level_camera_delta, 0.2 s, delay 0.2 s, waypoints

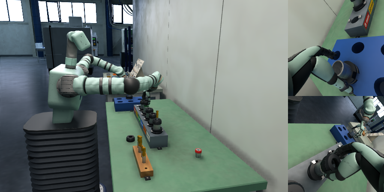R 21 408 1357, 0 100 0, -48 0 87, 43, tips 13 12 105, 20 68 105, 5 67 105. L -129 446 1772, 0 100 0, -94 0 35, 81, tips 13 11 103, 20 -88 105, 5 -90 106. Camera 576, 0 26 97, 100 -1 0

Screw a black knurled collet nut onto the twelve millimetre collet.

R499523501500504500485t501521496i499488499m500490497 L500500501500500500500t500500501i500499500m500501500
